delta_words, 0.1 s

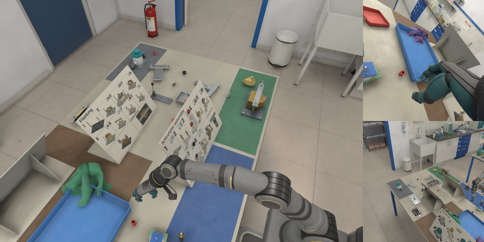R -138 882 351, 0 100 0, -99 1 -16, 36, tips 12 16 104, 18 64 105, 4 64 105. Base. Camera 1032, -1 77 64, 100 1 0

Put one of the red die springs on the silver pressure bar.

R left 50 down 24 near 39 cw 1 open 1t500500500i501500500m501500500 B500500500
